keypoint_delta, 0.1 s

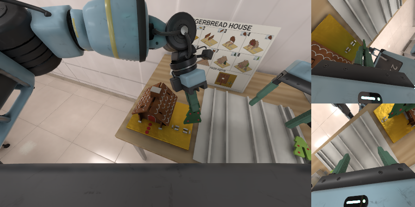R 321 245 149, -28 94 -18, -70 -7 71, 84. L 123 278 190, 36 84 -41, 18 -50 -85, 5. Base. Head 0 54. Camera 432, 0 81 59, 100 0 0

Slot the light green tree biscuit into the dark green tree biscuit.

R523515483481493486537514536 L495515478488521530498508525 B500500500
